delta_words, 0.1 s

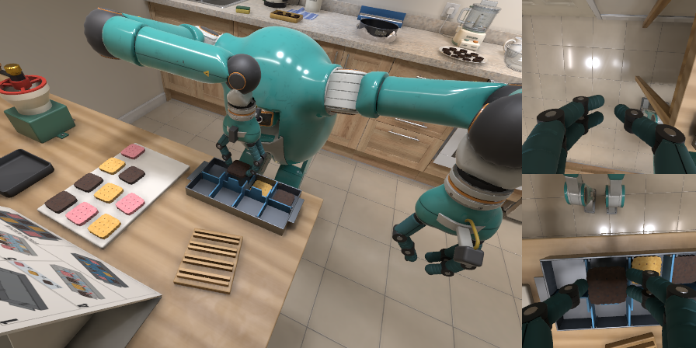R -13 447 494, 2 100 0, 91 -2 -41, 45, tips 0 -34 145, 12 28 146, -12 29 146. L 287 358 205, 11 99 -4, -91 11 41, 12, tips 0 15 145, 12 -14 146, -12 -14 146. Base. Camera 510, 6 69 72, 100 -8 0

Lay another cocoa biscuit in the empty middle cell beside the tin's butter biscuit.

R down 2 tipaway 0 close 15t500509498i500494499m500494499 L right 0t500500500i500500500m500501500
